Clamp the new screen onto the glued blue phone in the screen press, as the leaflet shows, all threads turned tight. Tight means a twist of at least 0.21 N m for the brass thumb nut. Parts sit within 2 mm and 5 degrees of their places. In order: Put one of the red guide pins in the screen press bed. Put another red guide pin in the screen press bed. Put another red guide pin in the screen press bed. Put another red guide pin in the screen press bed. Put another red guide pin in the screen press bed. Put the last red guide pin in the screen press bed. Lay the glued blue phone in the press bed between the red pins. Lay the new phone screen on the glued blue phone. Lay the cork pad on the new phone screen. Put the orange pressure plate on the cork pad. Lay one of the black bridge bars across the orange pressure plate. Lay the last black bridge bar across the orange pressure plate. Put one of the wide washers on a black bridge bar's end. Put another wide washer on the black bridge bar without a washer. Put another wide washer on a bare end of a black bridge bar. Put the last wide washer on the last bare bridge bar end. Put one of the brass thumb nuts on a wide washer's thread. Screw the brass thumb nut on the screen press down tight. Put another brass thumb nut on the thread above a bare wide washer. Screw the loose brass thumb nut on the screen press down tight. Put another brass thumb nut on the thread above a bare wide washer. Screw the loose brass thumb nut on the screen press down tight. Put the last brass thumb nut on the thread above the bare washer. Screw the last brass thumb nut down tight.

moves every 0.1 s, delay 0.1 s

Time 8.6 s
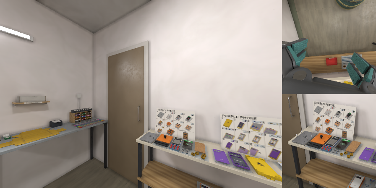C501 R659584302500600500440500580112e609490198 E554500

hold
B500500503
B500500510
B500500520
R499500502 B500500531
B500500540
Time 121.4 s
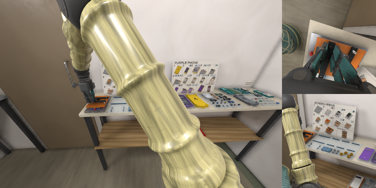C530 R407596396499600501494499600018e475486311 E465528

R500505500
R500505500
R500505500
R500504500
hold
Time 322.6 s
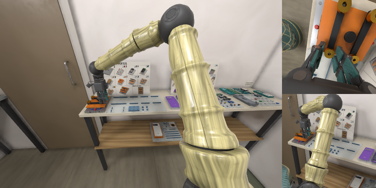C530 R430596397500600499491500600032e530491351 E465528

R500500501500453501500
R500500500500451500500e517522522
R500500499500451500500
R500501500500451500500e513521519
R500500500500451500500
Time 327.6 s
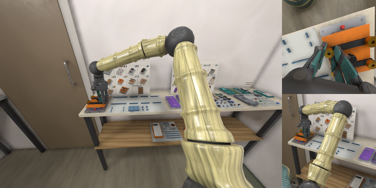C530 R430596397499600499413500549023e540504363 E465528

R499500499500507500500
R500500500500499500500
hold
hold
hold
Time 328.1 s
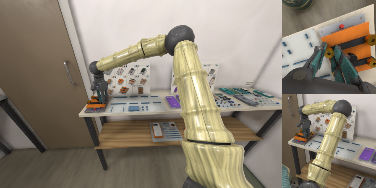C530 R430596397499600499415500552023e540503362 E465528

hold
R499500499500499500510
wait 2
R500499500500500500500
R500499500500498500500
R500500500500481500500e505509507
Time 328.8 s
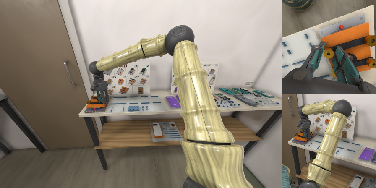C530 R430596397499600499415500552033e539503362 E465528

R500500500500462500500
R500501501500453500500e511520516
R500500500500453500500
R499495499500469500500
R498489499500487500500
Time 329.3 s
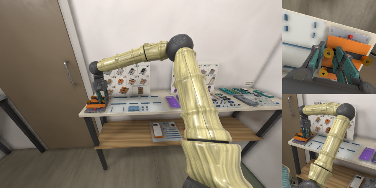C530 R430596397500600499400500491033e543511368 E465528

R495483499500494500500e499499499
R492481499500493500500e496500499
R487486499500489500500e491501501
R483492498500485500500e486503502
R481499498500484500500e484506504
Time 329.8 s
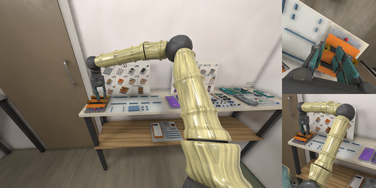C530 R426588397499600499405499469033e542511368 E465528

R481501499500483500500
R481501499500483500500
R480502498500483500500
R480502498501483501500
R481503499500483501500e485510505
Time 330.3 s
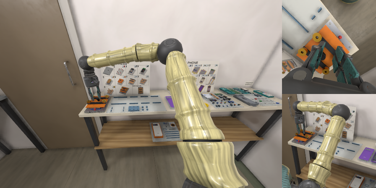C530 R416588397500600499419499441033e532514370 E465528

R481503499500483501500e484511505
R481504499500483500500e484510504
R482504498500484500500e484509503
R484505498500485500500e486508502
R488505499500489501500e490507502
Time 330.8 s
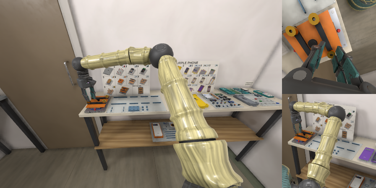C530 R406590396499600499442499419033e523519372 E465528

R492503499501493501500e494505502
R496502499e497502501
R499501500500499500500
R500500500
hold
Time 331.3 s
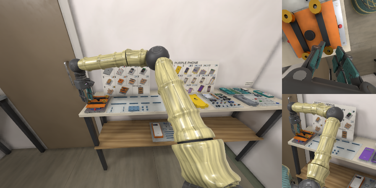C530 R402592396499600500452499412033e520521373 E465528

hold
R500502500
R500504500
R500507500500501500500
R500508500
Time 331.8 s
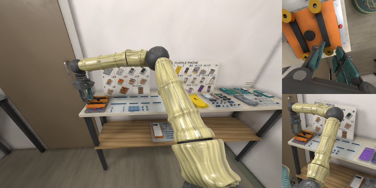C530 R402593396499600499452499412033e520522373 E465528

R500506499
R500504499
hold
R500500500
R500499500500500500479
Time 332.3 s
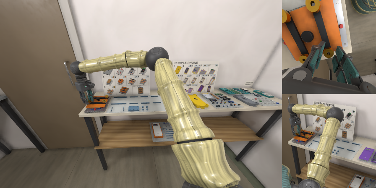C530 R402596396499600499451499413033e520522373 E465528

hold
hold
hold
R500500499500501500500
R500500499500513500500
R500500500500526500500e498493495
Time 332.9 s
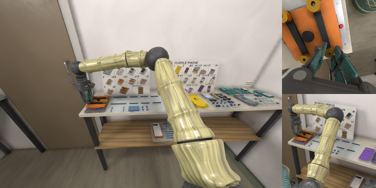C530 R402596396499600499451499413023e520522373 E465528

R500500500500522500500
hold
hold
R500500500500501500510
hold
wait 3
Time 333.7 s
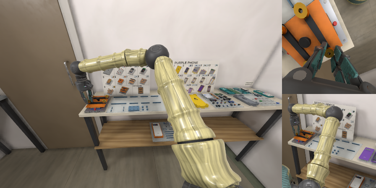C530 R402595396499600500431499428023e519520372 E465528

hold
hold
hold
R500499499
R500494499
R500488499
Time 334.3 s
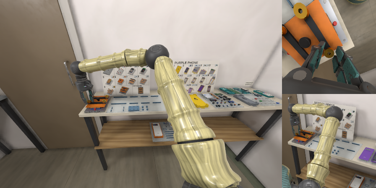C530 R402595396499600499430499428033e519520372 E465528

R500478500
R501469499500500500517e502491495
R507468497500503500500e509489495
R516473494500506500500e517486494
R529480489500509500500e529484494
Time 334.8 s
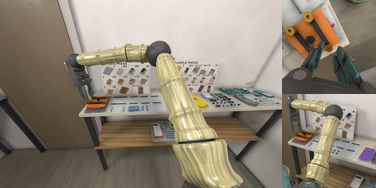C530 R404584395499600500429499430045e521515369 E465528

R539487484500512499500e540484494
R545491483500514500500e545485494
R546493482500515500500e547487492
R546493482499515500500e547489491
R547493482499515499500e546490490
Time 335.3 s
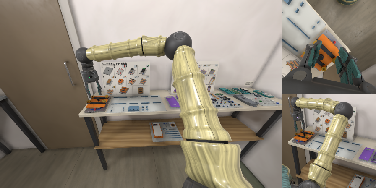C530 R424576387498600501415499447050e543507365 E465528

R548492482499516499500e547491488
R547493482499516499500e546494487
R546493482499515499500e546496486
R546493482500515499500e546497485
R544494483500514499500e544500486
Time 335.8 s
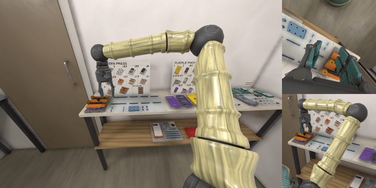C530 R449573378498600500404498474050e568503359 E465528

R540497484499513500500
R528500489499509500500
R516502493499505499500
R507502497500503499500
R502501499500501499500
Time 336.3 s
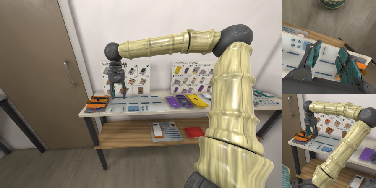C530 R467571371498600500400498493050e586504353 E465528

hold
hold
hold
hold
hold
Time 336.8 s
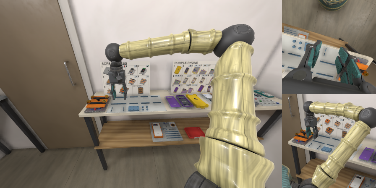C530 R468572371499600500400499494050e587504353 E465528

hold
hold
hold
hold
hold
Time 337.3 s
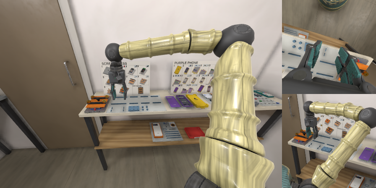C530 R468572371499600500400499494050e587504353 E465528

hold
hold
hold
hold
hold
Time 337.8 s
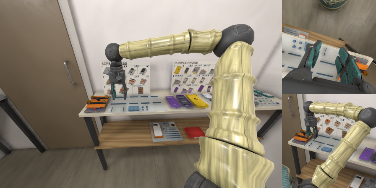C530 R468572371499600500400499494050e587504353 E465528

done
